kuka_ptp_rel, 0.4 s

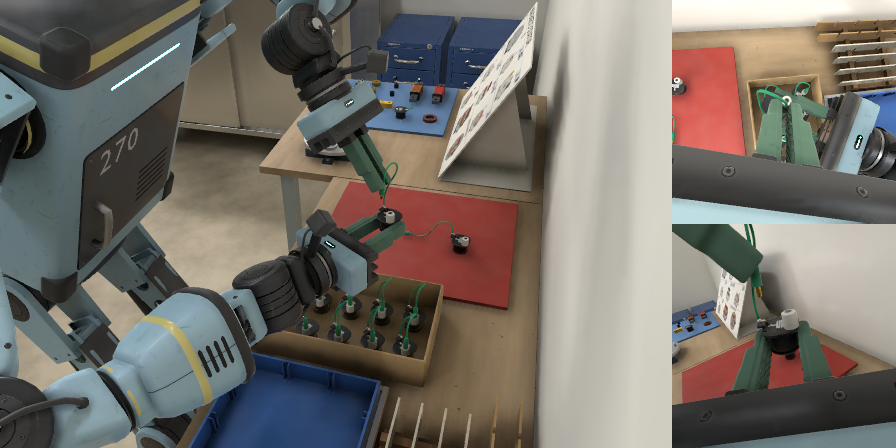R joints 72 46 -77 114 123 8 115, 503 -22 184, 51 86 0, 86 -51 2, 25. L joints 149 12 -118 115 75 -54 93, 487 -19 255, 56 -19 -80, -32 -95 0, 6. Torso joints 442. Base. Camera 644 -653 667, -26 76 -60, 95 30 -4

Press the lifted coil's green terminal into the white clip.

R: PTP_REL {A1 -0.10, A2 0.06, A3 0.09, A4 0.07, A5 -0.06, A6 -0.03, A7 0.02}
R: GRIP(0.0)
L: PTP_REL {A1 -1.87, A2 -2.09, A3 -0.41, A4 -2.11, A5 -3.48, A6 -0.64, A7 3.94}
L: GRIP(0.4)
